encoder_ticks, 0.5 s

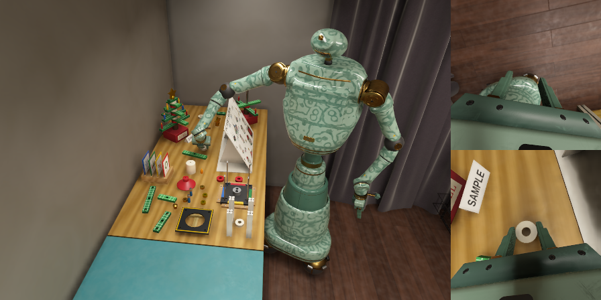R joints 31 66 -72 58 -134 87 128, 208 -637 807, -50 -23 -83, -42 91 0, 42. L joints -17 31 -49 65 10 -45 -20, 25 339 578, -5 19 -98, 100 2 -4, 54. Torso joints 436. Base. Camera 1605 375 1954, -71 -43 -56, -52 85 0
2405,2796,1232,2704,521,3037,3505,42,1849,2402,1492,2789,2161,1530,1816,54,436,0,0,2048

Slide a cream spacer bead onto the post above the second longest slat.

2463,2949,1244,2884,517,3175,3485,32,1849,2402,1492,2789,2161,1530,1816,54,436,0,0,2048
